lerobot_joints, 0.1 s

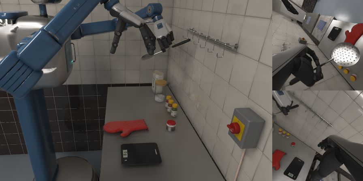R joints 90 80 -48 123 88 -98 41, 552 -440 606, 0 0 -100, 100 0 0, 136, tips 21 -16 175, 30 148 177, 6 149 178, -18 150 173, -40 147 146. L joints 95 25 -74 86 91 -73 -43, 813 -18 505, 43 13 -89, 8 98 18, 0, tips 28 -55 155, 30 -76 157, 10 -64 89, -14 -61 80, -31 -59 72. Torso joints 585. Camera 488 -1302 804, 9 90 -42, 100 -9 2
{"right_j1.pos": 90.0, "right_j2.pos": 79.9, "right_j3.pos": -47.5, "right_j4.pos": 122.9, "right_j5.pos": 88.0, "right_j6.pos": -98.1, "right_j7.pos": 40.5, "right_grip.pos": 100, "right_thumb_x.pos": 21.2, "right_thumb_y.pos": -15.6, "right_thumb_z.pos": 175.2, "right_index_x.pos": 29.9, "right_index_y.pos": 148.5, "right_index_z.pos": 177.0, "right_middle_x.pos": 5.6, "right_middle_y.pos": 149.2, "right_middle_z.pos": 177.9, "right_ring_x.pos": -17.8, "right_ring_y.pos": 149.7, "right_ring_z.pos": 172.7, "right_little_x.pos": -39.9, "right_little_y.pos": 147.1, "right_little_z.pos": 145.8, "left_j1.pos": 94.8, "left_j2.pos": 24.8, "left_j3.pos": -73.8, "left_j4.pos": 85.9, "left_j5.pos": 91.1, "left_j6.pos": -73.4, "left_j7.pos": -42.8, "left_grip.pos": 0, "left_thumb_x.pos": 28.5, "left_thumb_y.pos": -54.9, "left_thumb_z.pos": 155.4, "left_index_x.pos": 30.0, "left_index_y.pos": -75.8, "left_index_z.pos": 156.7, "left_middle_x.pos": 9.7, "left_middle_y.pos": -64.1, "left_middle_z.pos": 89.4, "left_ring_x.pos": -14.2, "left_ring_y.pos": -61.3, "left_ring_z.pos": 79.7, "left_little_x.pos": -31.1, "left_little_y.pos": -59.5, "left_little_z.pos": 72.1, "t1.pos": 585.5}

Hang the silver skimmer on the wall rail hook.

{"right_j1.pos": 90.0, "right_j2.pos": 79.9, "right_j3.pos": -47.5, "right_j4.pos": 122.9, "right_j5.pos": 88.0, "right_j6.pos": -98.1, "right_j7.pos": 40.5, "right_grip.pos": 100, "right_thumb_x.pos": 21.2, "right_thumb_y.pos": -15.5, "right_thumb_z.pos": 175.3, "right_index_x.pos": 29.9, "right_index_y.pos": 148.4, "right_index_z.pos": 177.0, "right_middle_x.pos": 5.6, "right_middle_y.pos": 149.1, "right_middle_z.pos": 178.0, "right_ring_x.pos": -17.8, "right_ring_y.pos": 149.7, "right_ring_z.pos": 172.7, "right_little_x.pos": -39.9, "right_little_y.pos": 147.0, "right_little_z.pos": 145.9, "left_j1.pos": 93.6, "left_j2.pos": 26.3, "left_j3.pos": -74.8, "left_j4.pos": 89.9, "left_j5.pos": 85.5, "left_j6.pos": -69.0, "left_j7.pos": -41.0, "left_grip.pos": 0, "left_thumb_x.pos": 30.7, "left_thumb_y.pos": -71.1, "left_thumb_z.pos": 146.3, "left_index_x.pos": 29.5, "left_index_y.pos": -61.0, "left_index_z.pos": 147.2, "left_middle_x.pos": 9.7, "left_middle_y.pos": -64.2, "left_middle_z.pos": 89.3, "left_ring_x.pos": -14.4, "left_ring_y.pos": -61.3, "left_ring_z.pos": 79.7, "left_little_x.pos": -30.5, "left_little_y.pos": -59.5, "left_little_z.pos": 71.9, "t1.pos": 585.6}
